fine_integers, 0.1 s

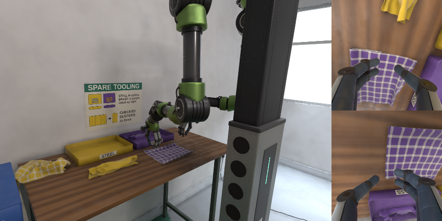R 393 -136 939, 16 15 -98, -14 98 13, 30, tips 0 -24 145, 12 23 146, -12 24 147. L 404 113 918, 0 -5 -100, 100 3 0, 30, tips 0 24 145, 12 -23 146, -12 -23 146. Base. Camera -430 777 1344, 73 -66 -21, -66 -75 4
39294,-13574,93861,-1901,29615,2067,3029,0,-2406,14537,1152,2311,14634,-1151,2357,14665,40413,11299,91826,21645,22314,-536,3017,0,2421,14530,1152,-2299,14625,-1152,-2313,14645,0,0,0

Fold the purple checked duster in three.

39288,-13250,93505,-4616,29504,1565,3045,0,-2411,14533,1152,2320,14629,-1152,2325,14657,40165,11219,91573,21681,22302,-510,3022,0,2429,14526,1151,-2311,14619,-1152,-2325,14640,3,-11,-1
